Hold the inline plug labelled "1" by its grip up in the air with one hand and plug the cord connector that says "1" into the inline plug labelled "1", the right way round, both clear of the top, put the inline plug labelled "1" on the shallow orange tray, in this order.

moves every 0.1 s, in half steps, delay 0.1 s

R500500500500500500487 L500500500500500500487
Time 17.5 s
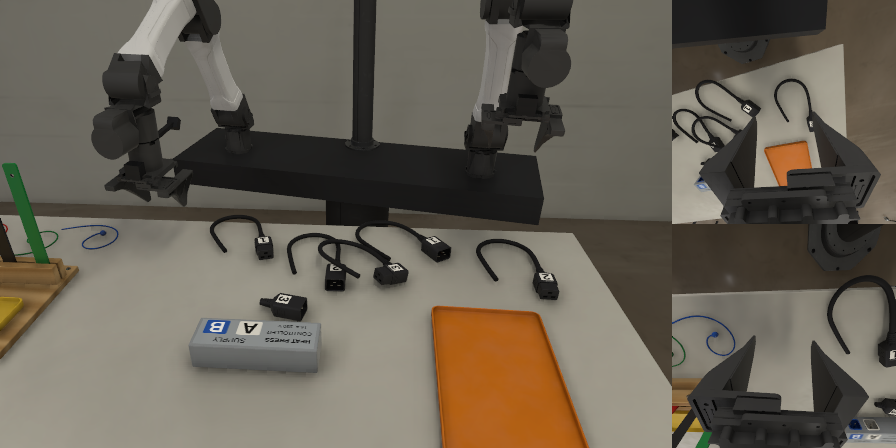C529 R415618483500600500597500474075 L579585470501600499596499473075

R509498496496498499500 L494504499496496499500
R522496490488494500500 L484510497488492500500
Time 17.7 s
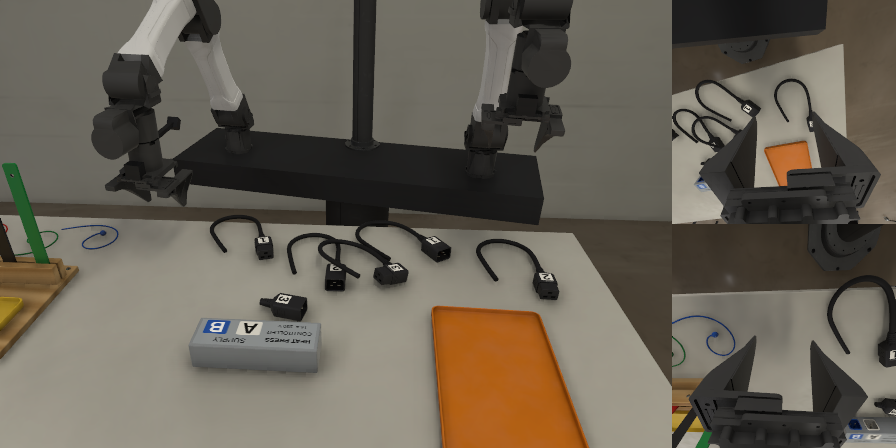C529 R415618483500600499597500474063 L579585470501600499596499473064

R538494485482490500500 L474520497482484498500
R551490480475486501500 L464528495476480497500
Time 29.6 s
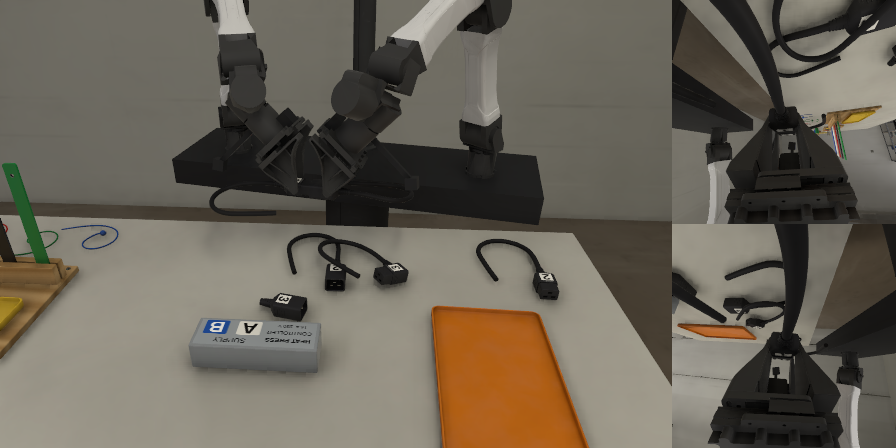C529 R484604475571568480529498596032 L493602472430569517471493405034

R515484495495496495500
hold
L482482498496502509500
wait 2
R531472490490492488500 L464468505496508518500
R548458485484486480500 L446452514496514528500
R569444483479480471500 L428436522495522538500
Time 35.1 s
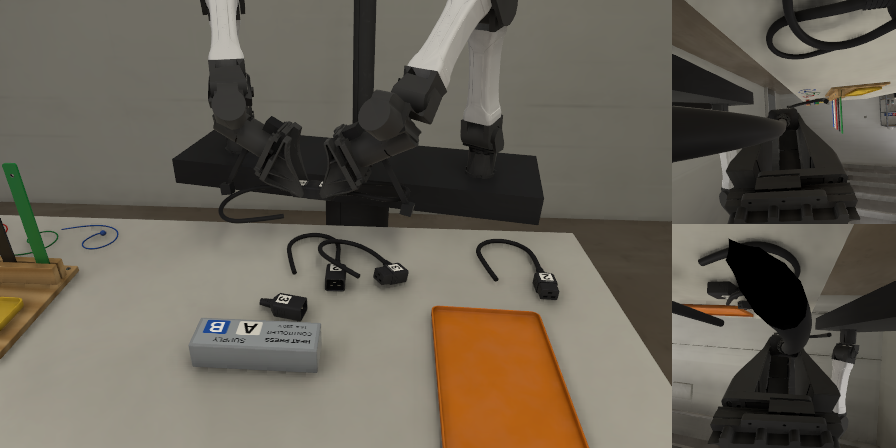C529 R486605478587544479526494596032 L491604475414544525471496405034

R507490495496498497500 L491488494497500505500
R495502497500504502500 L500500488498494500500
R486508499503506505500 L509506485499492496500
R494502499500502502500 L500498490498496502500
R508492500496498497500 L490488498497500505500
R507492497496498497500 L488486498497500505500
R507492497 L491488496497500505500
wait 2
L491490496495500495508
L491492496491500482500
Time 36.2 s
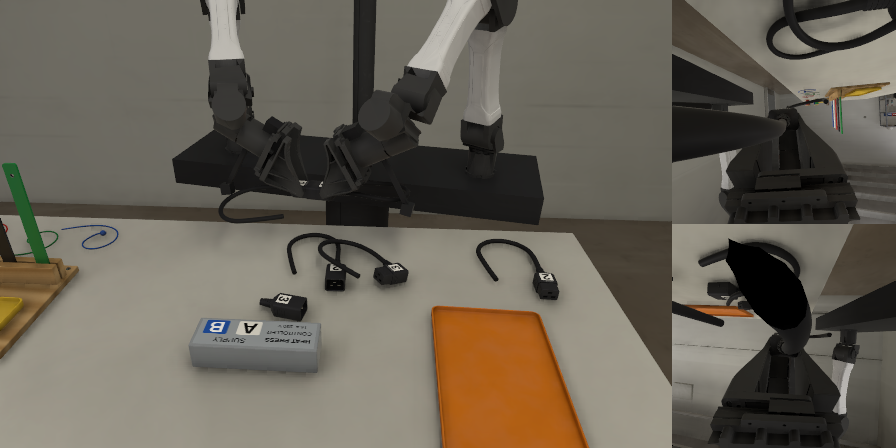C529 R486605477587544479527494596032 L491604475414545524471496404034

R507492497495498497500 L491494496489500473500
L491496496489500471508
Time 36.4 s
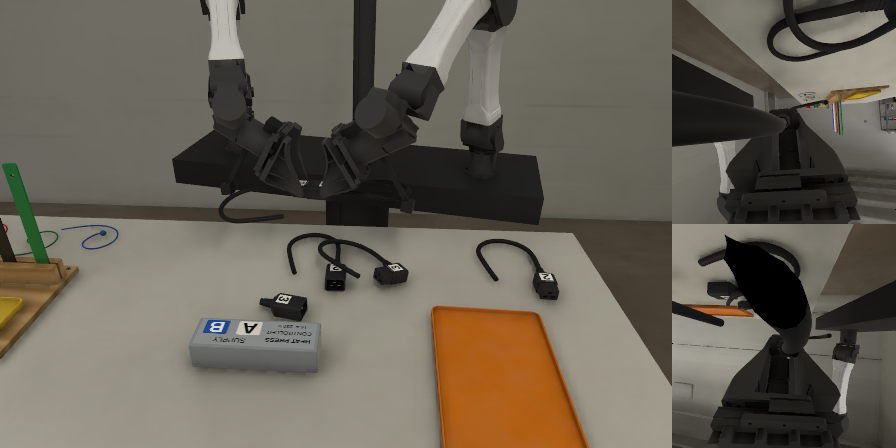C529 R486605477587544479527494596032 L491604475417550523471496404035

L490498498489500473500
L490498498491500476500
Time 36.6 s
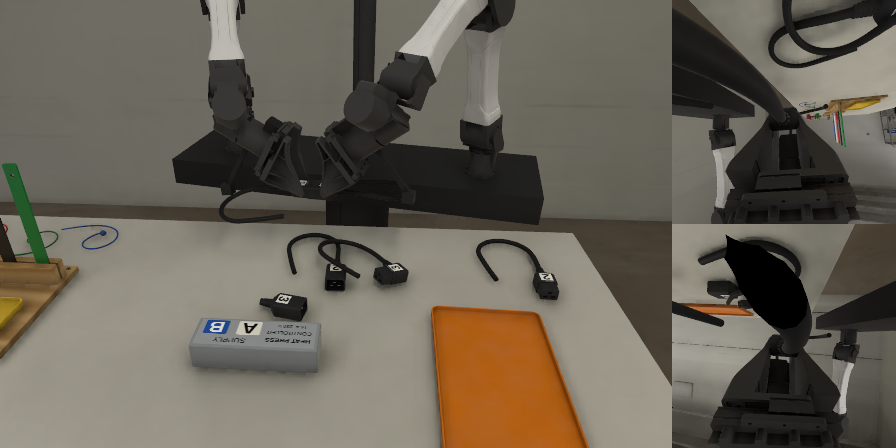C529 R486605477587544478527494596032 L491604475422559521470496405035

L490498498493500484500
hold
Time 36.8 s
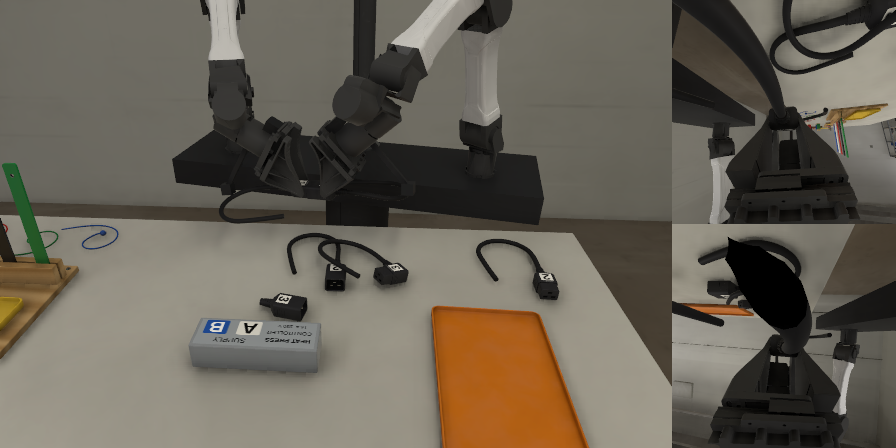C529 R486605477587544478527494596032 L491604475428567519471496405035

hold
R504492499496498497530 L490496498500502502490
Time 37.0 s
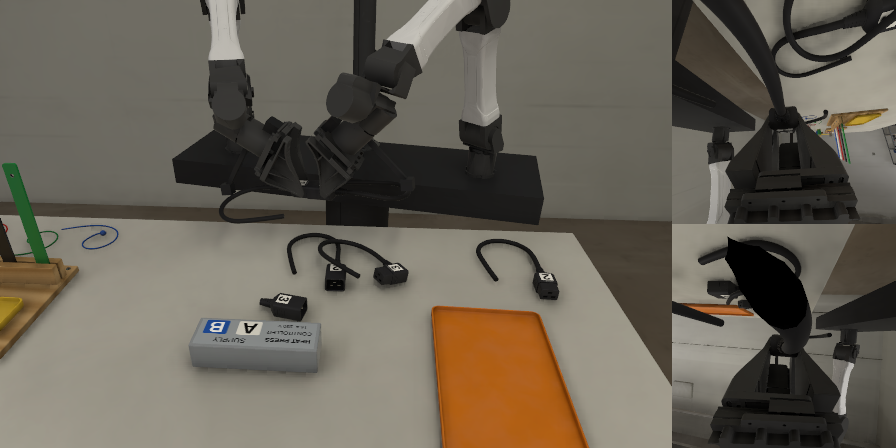C529 R486605477587544478527494596032 L491604475430569519471496405035

hold
hold
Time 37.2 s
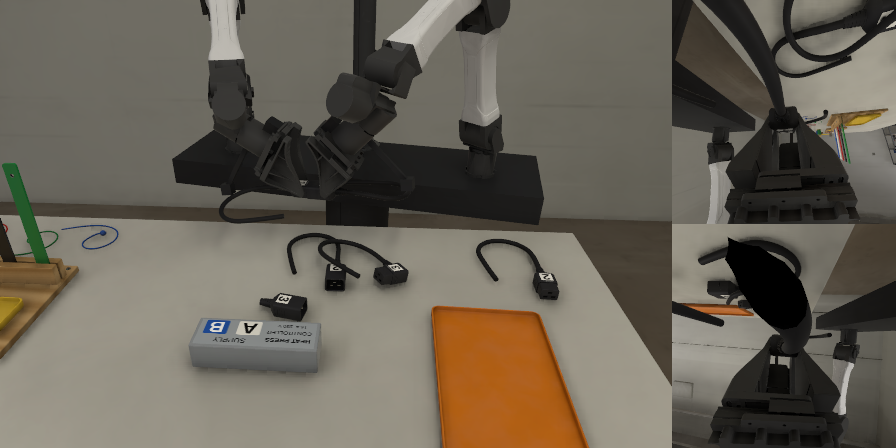C529 R486605477587544478527494596040 L491604475431569519471496405034

L488490498
R502490498498500500500
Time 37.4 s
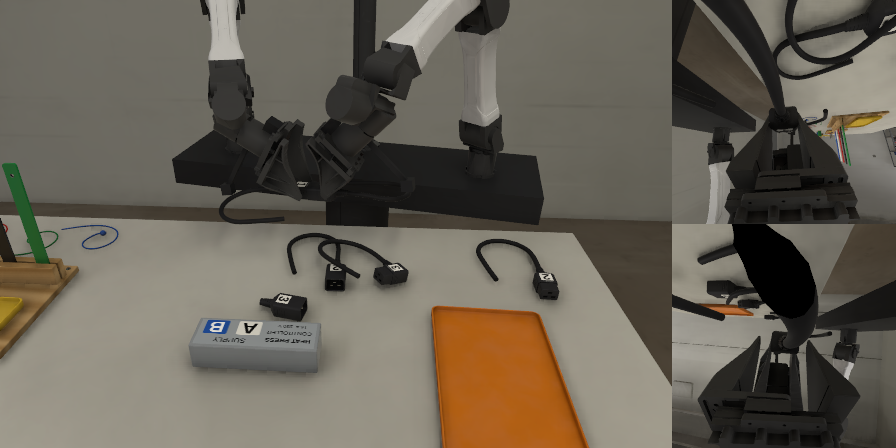C529 R486605477588543479526494596062 L492605475431570519470497404034

R490470498500506502500 L487482495496502507500
R476446499503516505500 L489476492496502511500
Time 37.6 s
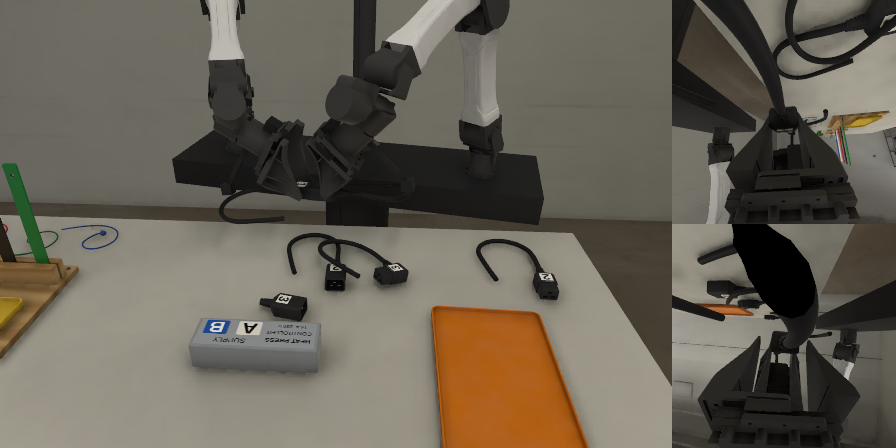C529 R486605477587544478527494596062 L492605475431570519471497404034

R465428503504524509500 L496468477495498513500
R453428509506530511500 L511462457493496513500
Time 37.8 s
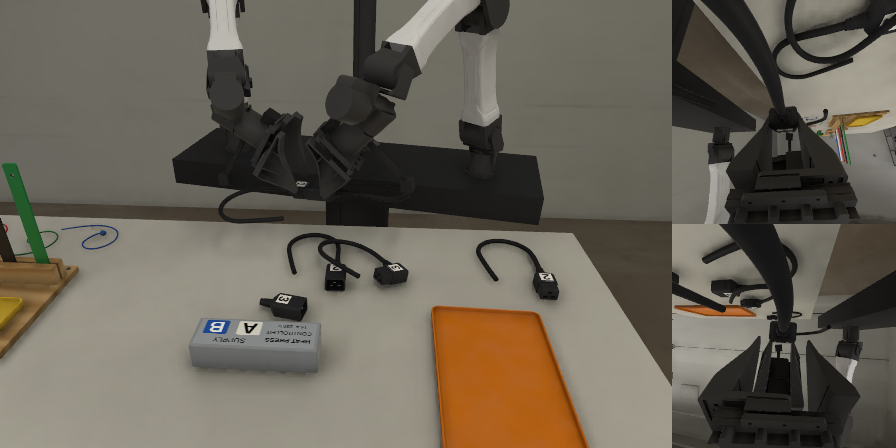C529 R483600478585546475533492594062 L492605474430569519471497404034

R447446520512532513500 L533466429494490511500
R445466530514534513500 L549472410496486509500
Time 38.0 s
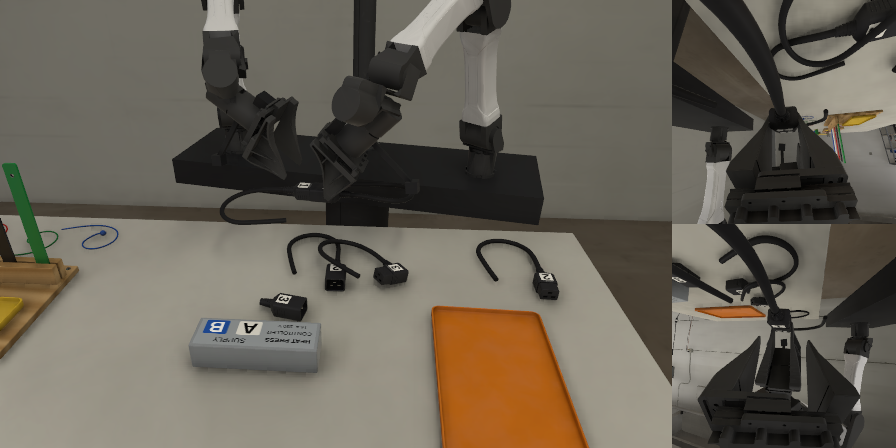C529 R479594480580551468542491590062 L495604470430569517473496404034

R445476532514534513500 L550470402496484511500
R445478532514534513500 L550472402496484511500
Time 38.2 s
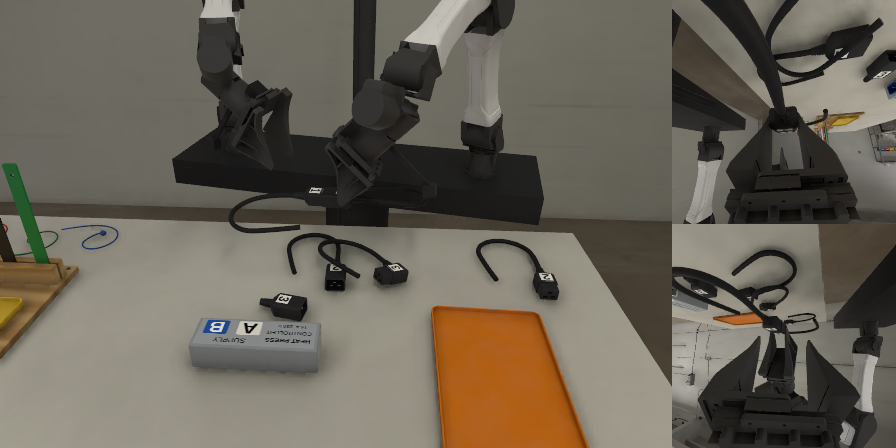C529 R473591482574556462552489584062 L501603461428569512480495402034

R445478530514534513500 L554478405498484510500
R448478526512534513500 L558484405498484508500
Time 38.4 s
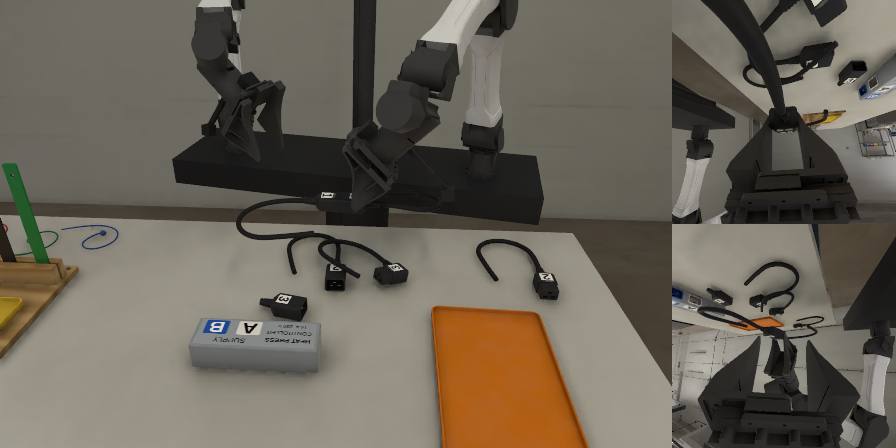C529 R468589485566561456562488578062 L507601452426567506486494401034

R448476526509532514500 L558484404498484508500
R446476526509534514500 L558482402498484510500
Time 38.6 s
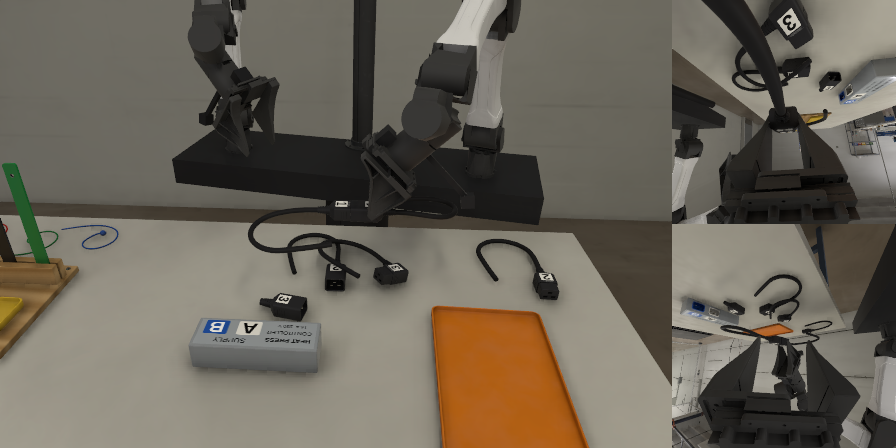C529 R463588488559566453571487570062 L514601443426567502492494401034

R445476528510534512500 L555482401496484509500
R445478530510534512500 L555484401496484509500
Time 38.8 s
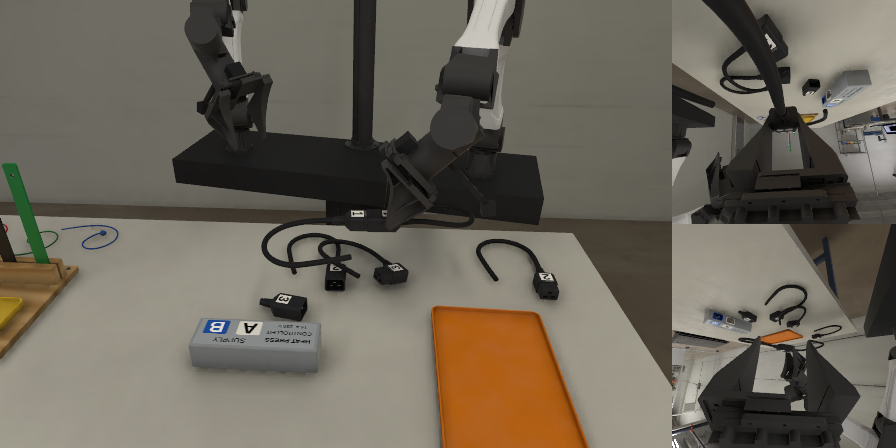C529 R458586491550570449578489561062 L521601434425566497498494400034

R445478532512534513500 L556486401496484509500
R447478530510532512500 L558486402498484510500
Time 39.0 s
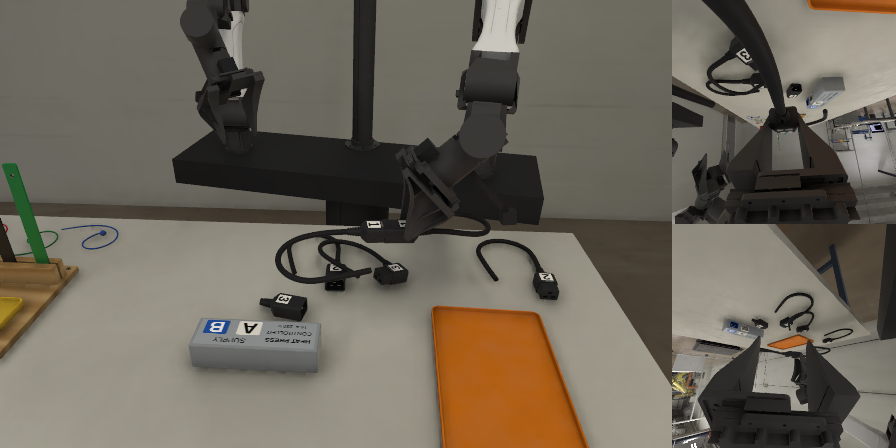C529 R453585494541575447585490552062 L527601425425565492505493400034

R452480527508530512500 L561488400498484508500
R457482522508526510500 L561488398496482507500
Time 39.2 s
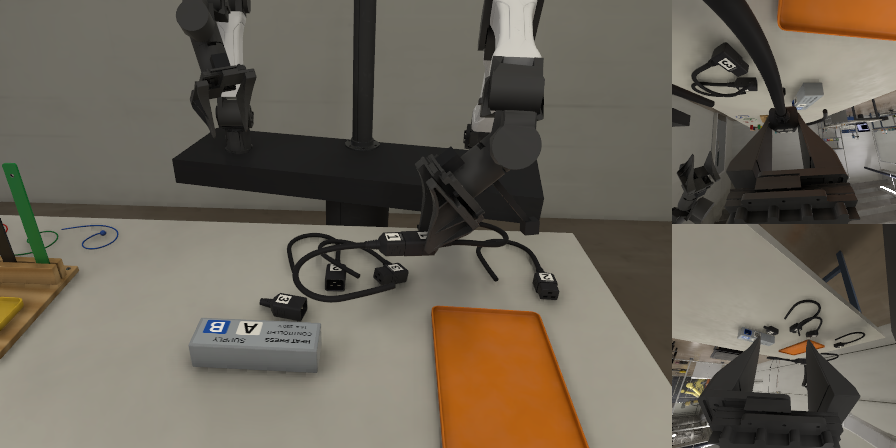C529 R448584497532578447590492542062 L533601415425564487511493401034

R466484516507520507500 L558492402496482509500
R475486513503516505500 L560496402498482510500
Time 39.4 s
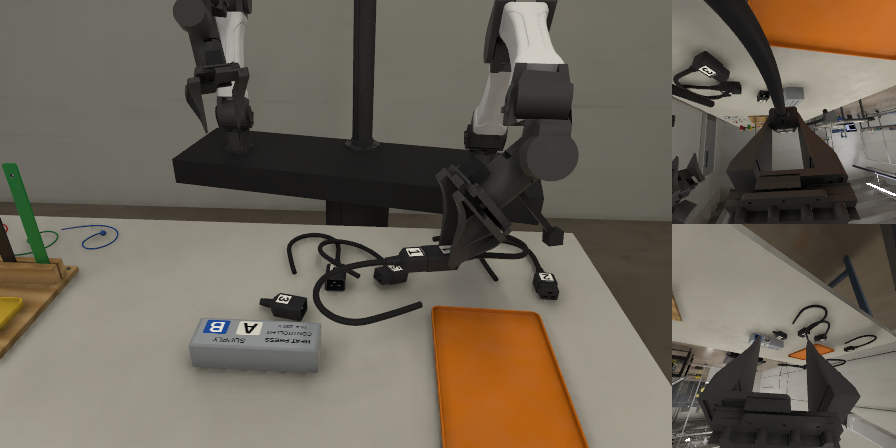C529 R444583499525581447594493535062 L540601406425564481518492402034

R486490507502510502500 L560504404500484510500
L559512408498484510500
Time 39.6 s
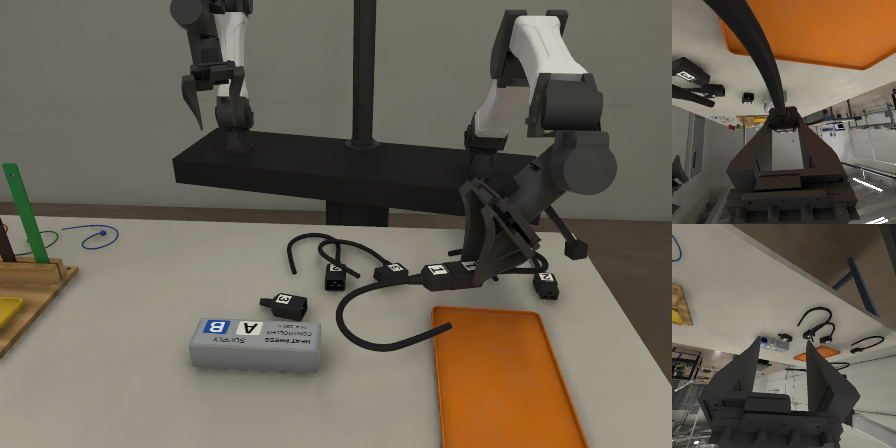C529 R442582500522582447595494531062 L547602396426563476524492403034

L553532417498486508500
L544552431500488508500
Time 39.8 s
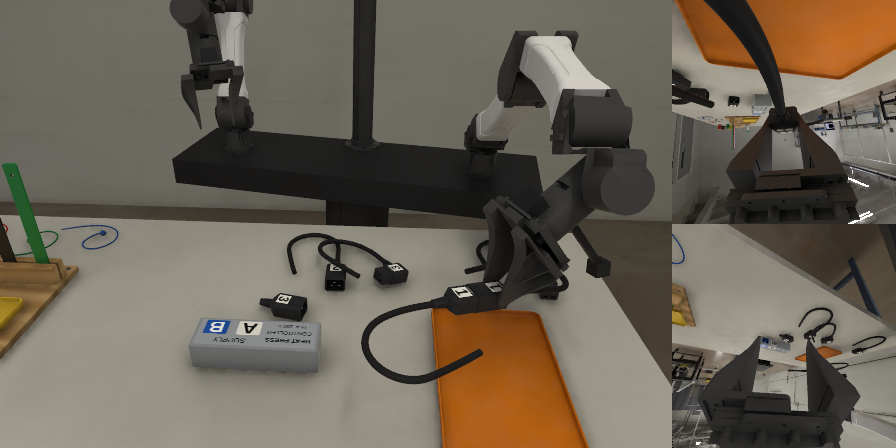C529 R442582500522582447595494530062 L553604387426561471530491405034

L524568460
L508574489505498507500
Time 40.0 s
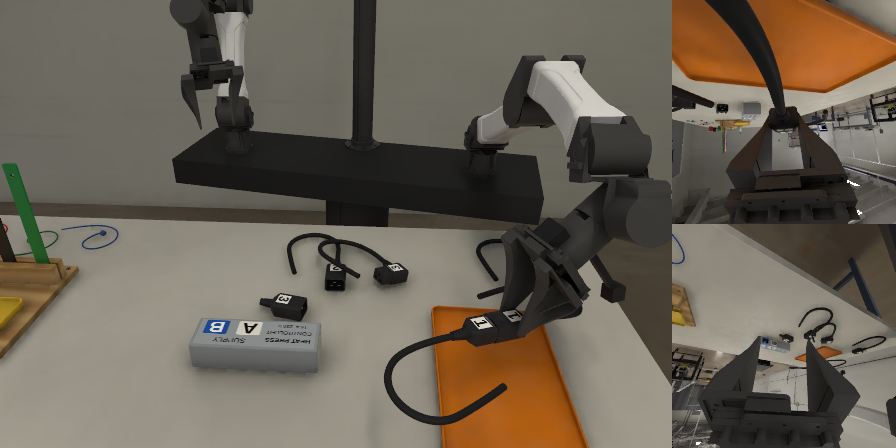C529 R442582500522582447595494530062 L557611381427561469533492406034

L499554496501500504500
L489534492496502501500
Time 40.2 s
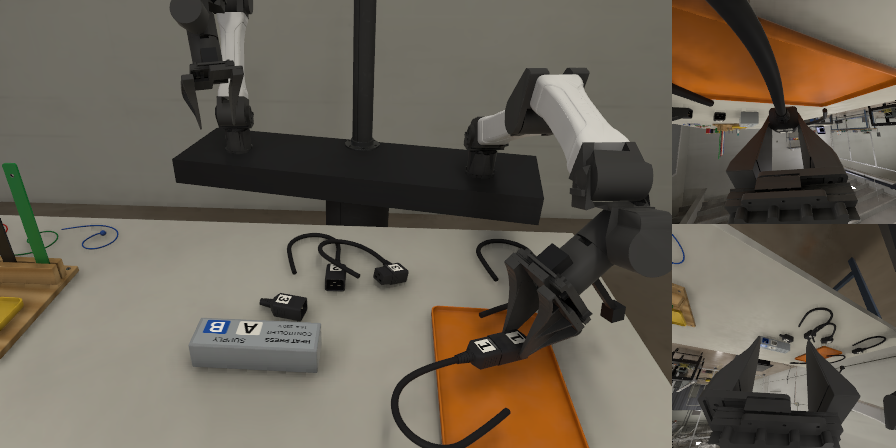C529 R442582500522582447595494530062 L558620382427562470534495406034

L495534497496502499500
L496542501500502498500
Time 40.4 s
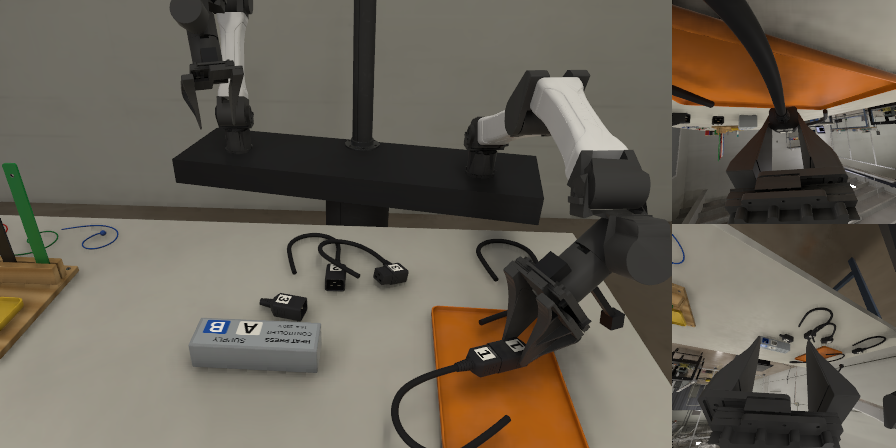C529 R442582500522582447595494530062 L558622381428562470534493406034

L494536501503502496500
L493524496
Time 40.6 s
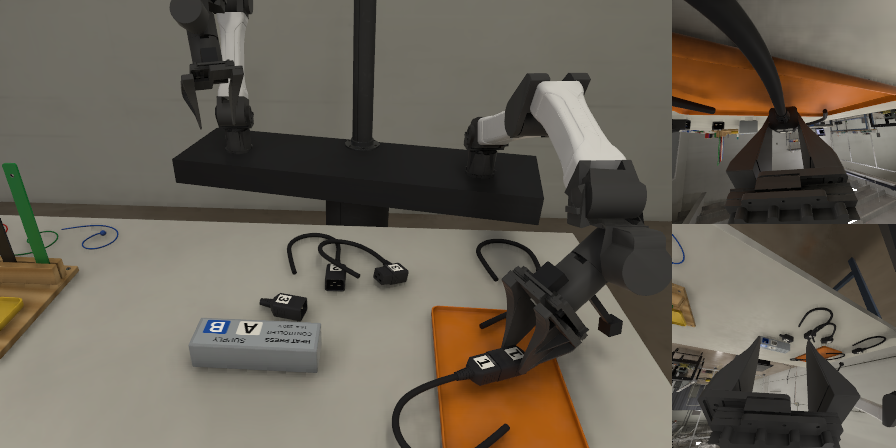C529 R442582500522582447595494530062 L558626381429564470534494406034

L493510493496502499500
hold
